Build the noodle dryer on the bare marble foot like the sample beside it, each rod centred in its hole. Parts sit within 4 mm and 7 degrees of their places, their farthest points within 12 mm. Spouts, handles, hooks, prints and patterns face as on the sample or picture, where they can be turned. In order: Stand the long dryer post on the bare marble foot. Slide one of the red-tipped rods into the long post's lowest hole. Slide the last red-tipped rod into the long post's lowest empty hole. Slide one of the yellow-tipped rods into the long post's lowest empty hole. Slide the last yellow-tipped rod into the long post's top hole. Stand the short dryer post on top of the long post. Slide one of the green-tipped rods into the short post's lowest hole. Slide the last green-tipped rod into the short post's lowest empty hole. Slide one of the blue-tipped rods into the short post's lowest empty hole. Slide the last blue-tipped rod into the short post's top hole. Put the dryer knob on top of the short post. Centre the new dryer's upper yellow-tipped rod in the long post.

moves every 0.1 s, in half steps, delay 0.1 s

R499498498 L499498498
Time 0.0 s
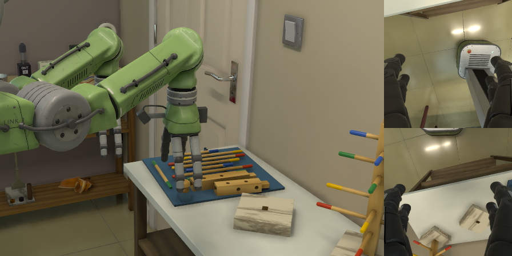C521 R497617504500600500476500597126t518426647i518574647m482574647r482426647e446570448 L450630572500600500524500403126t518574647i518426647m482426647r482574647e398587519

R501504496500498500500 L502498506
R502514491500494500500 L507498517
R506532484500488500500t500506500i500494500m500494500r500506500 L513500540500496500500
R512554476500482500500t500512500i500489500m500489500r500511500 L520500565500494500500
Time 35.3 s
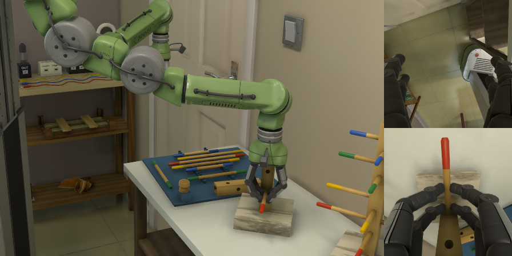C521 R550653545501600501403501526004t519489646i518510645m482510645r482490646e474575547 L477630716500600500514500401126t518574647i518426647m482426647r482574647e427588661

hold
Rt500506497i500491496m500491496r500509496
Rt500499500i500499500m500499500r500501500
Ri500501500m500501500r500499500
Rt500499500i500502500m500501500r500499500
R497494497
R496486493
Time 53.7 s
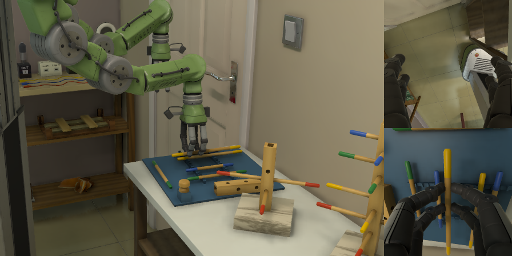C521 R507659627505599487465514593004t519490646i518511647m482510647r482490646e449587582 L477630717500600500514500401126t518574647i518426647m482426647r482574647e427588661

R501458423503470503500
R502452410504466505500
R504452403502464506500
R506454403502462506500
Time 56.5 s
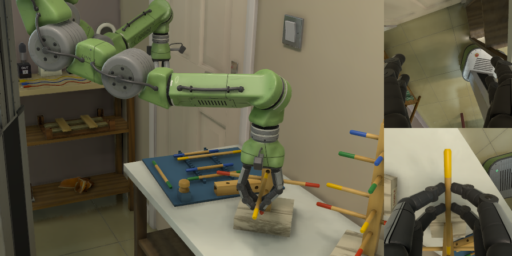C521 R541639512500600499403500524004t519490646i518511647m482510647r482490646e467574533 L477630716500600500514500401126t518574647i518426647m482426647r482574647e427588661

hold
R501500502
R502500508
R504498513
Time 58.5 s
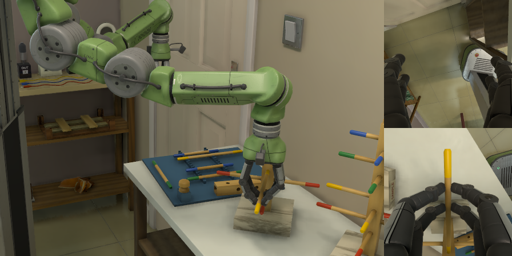C521 R543639518500600499403500524004t519490646i518511647m482510647r482490646e468574536 L477630716500600500514500401126t518574647i518426647m482426647r482574647e427588661

R507496533
R512498549
R515498560
R515498567
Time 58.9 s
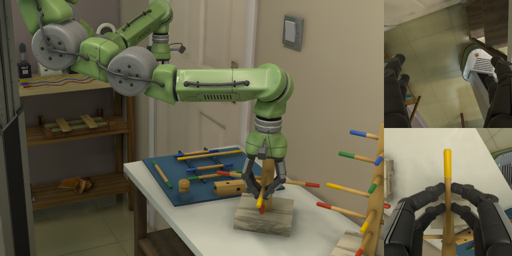C521 R546639528500600499403500524004t519490646i518511647m482510647r482490646e470573540 L477630716500600500514500401126t518574647i518426647m482426647r482574647e427588661

R515498568
R515498568
R515498560
R512498549
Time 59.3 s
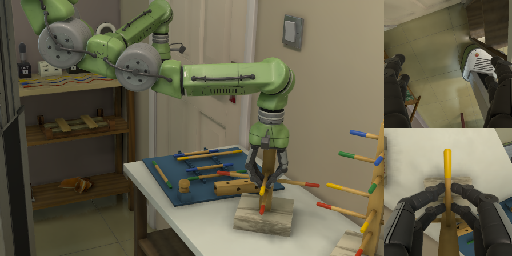C521 R549639541500600499403500524004t519490646i518511647m482510647r482490646e472573544 L477630716500600500514500401126t518574647i518426647m482426647r482574647e427588661

R507498531
R501498516502500499500
R500498506
hold
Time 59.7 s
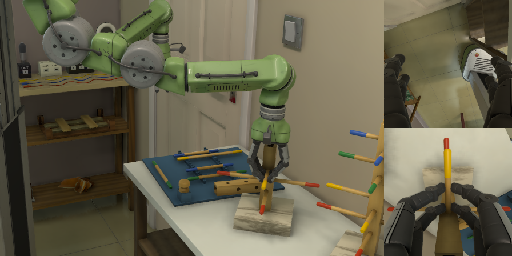C521 R551639547500600499403500524004t519490646i518511647m482510647r482490646e474572548 L477630717500600500514500401126t518574647i518426647m482426647r482574647e427588661

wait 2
Rt500507497i500489496m500490496r500509496
Rt501500500i500499500m500499500r500501500
Rt500499500i500501500m500501500r500499500
Rt500499500i500501500m500501500r500499500
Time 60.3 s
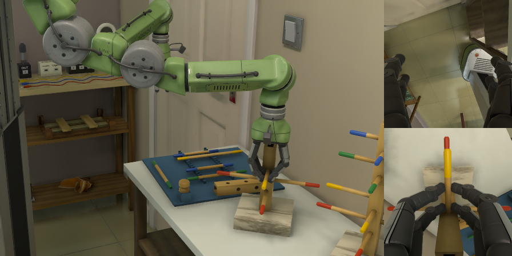C521 R551639547500600499403500524007t519489647i518512647m482511647r482489646e474572548 L477630717500600500514500401126t518574647i518426647m482426647r482574647e427588661

Rt500498499i500502499m500502499r500498499
Rt500497499i500502499m500502499r500498499
Rr500498500
Rm500502500
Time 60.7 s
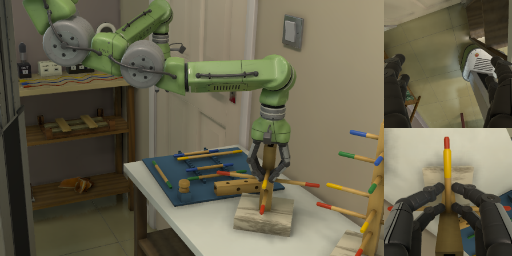C521 R551639547500600499403500524010t519487646i518514647m482513647r482487646e474572548 L477630716500600500514500401126t518574647i518426647m482426647r482574647e427588661

R497494497
R496488493
R490478486
R481468478500502500500
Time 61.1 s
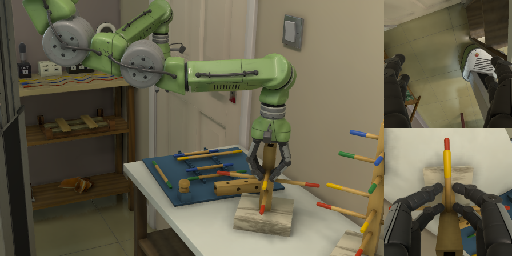C521 R551638546500600499403500524013t519485646i518515646m482515647r482486646e474571547 L477630717500600500514500401126t518574647i518426647m482426647r482574647e427588661

R462470482500506500500
R439484497502512501500
R419502517502516501500
R407512532501520504500
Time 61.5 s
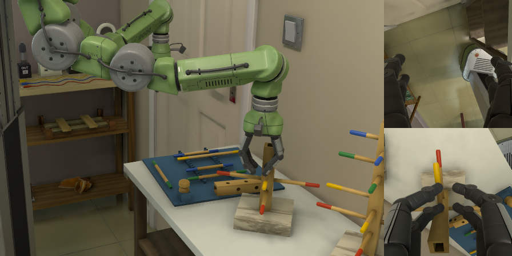C521 R544633544500600500404500528013t519485646i518515646m482515647r482486646e466574546 L477630716500600500514500401126t518574647i518426647m482426647r482574647e427588661

R402518542501522504500
R405520548503522503500
R409522555503522503500
R413524560504522505500
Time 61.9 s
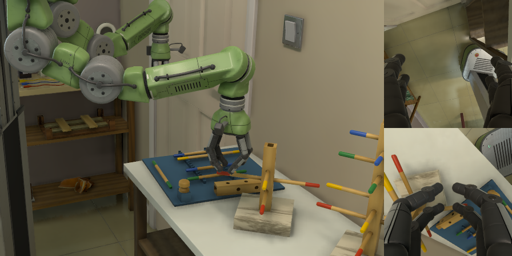C521 R525636552499600501409499542013t519485646i518515646m482515647r482486646e448582549 L477630717500600500514500401126t518574647i518426647m482426647r482574647e427588661

R417524565504522505500
R422526570503522503500
R431526578503522503500
R440526583503522503500e463512508 Le500502500
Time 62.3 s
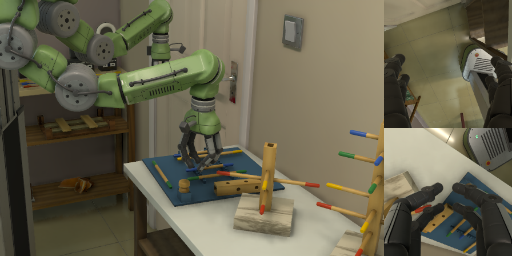C521 R506642568497600503419496558013t519485646i518515646m482515647r482486646e431589551 L477630716500600500514500401126t518574647i518426647m482426647r482574647e427588661

R452524588503522503500
R464526593503522503500
R478524598505522503500
R489524599505522503500
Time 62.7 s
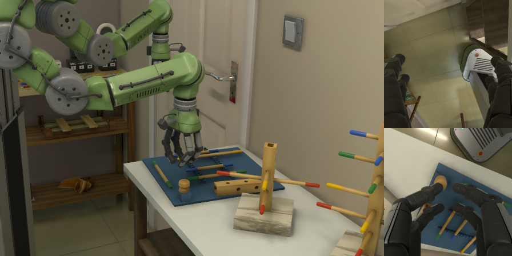C521 R497646585496600505428494569013t519485646i518515646m482515647r482486646e428591553 L477630716500600500514500401126t518574647i518426647m482426647r482574647e427589661

R497524601504522501500
R508522602504522501500
R518520601504522501500
R526518601504522501500
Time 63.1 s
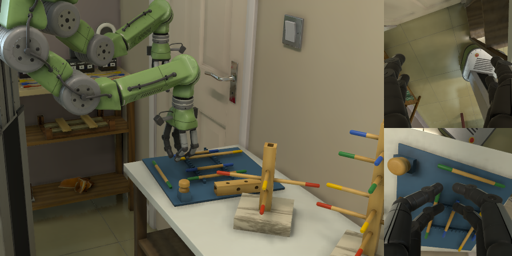C521 R496652606495600507440492579013t519485646i518515646m482515647r482486646e434593560 L477630717500600500513500401126t518574647i518426647m482426647r482574647e427589661

R532518597505522503500
R539518595504522501500
R545516591504522501500
R545514587504520501500
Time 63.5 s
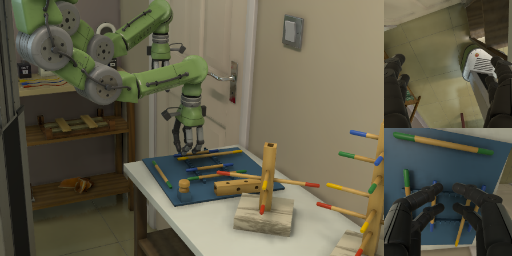C521 R504657629495599509455489589013t519485646i518515646m482515647r482486646e449588577 L477630717500600500514500401126t518574647i518426647m482426647r482574647e427589661

R539510570504516501500
R528504548504512499500
R516500527
R507498509
